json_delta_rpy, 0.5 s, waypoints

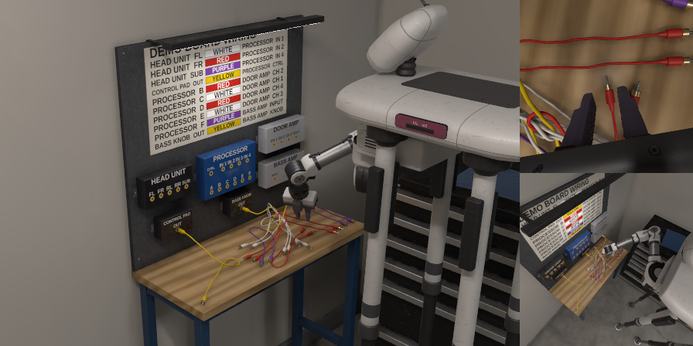R 657 -181 63, 17 -38 -91, -91 -41 0, 26. Camera -781 1483 1117, 65 -66 -38, -71 -71 0

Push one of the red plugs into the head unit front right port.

{"arm": {"position": {"x": -0.5, "y": -0.3, "z": -16.5}, "rotation": {"roll": -0.1, "pitch": 0.0, "yaw": -1.2}}}
